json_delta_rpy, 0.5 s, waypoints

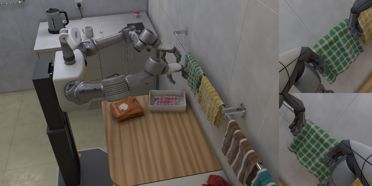R 661 -184 458, 34 9 -94, 91 23 35, 52, tips 13 17 134, 25 85 135, 6 84 135, -11 86 132. L 670 -13 457, 25 -7 -97, -92 28 -26, 51, tips 13 -17 134, 25 -84 135, 6 -85 135, -11 -85 132. Base. Camera 240 -1406 1400, 12 76 -63, 98 -18 -3

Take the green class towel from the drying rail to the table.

{"right": {"position": {"x": 43.8, "y": -30.1, "z": 93.4}, "rotation": {"roll": -0.6, "pitch": -1.5, "yaw": -8.6}, "thumb": {"thumb_x": -0.4, "thumb_y": -0.1, "thumb_z": 0.0}, "index": {"index_x": 0.0, "index_y": 0.1, "index_z": 0.0}, "middle": {"middle_x": 0.0, "middle_y": 0.4, "middle_z": 0.0}, "ring": {"ring_x": 0.0, "ring_y": 0.2, "ring_z": 0.0}}, "left": {"position": {"x": 42.5, "y": -17.9, "z": 96.2}, "rotation": {"roll": 0.8, "pitch": 1.9, "yaw": 10.5}, "thumb": {"thumb_x": -0.3, "thumb_y": 0.0, "thumb_z": 0.0}, "index": {"index_x": 0.0, "index_y": -0.1, "index_z": 0.0}, "middle": {"middle_x": 0.0, "middle_y": 0.2, "middle_z": -0.1}, "ring": {"ring_x": 0.0, "ring_y": -0.2, "ring_z": 0.0}}, "base": {"forward": 0.2, "left": 0.0, "turn_left": 0.0}}
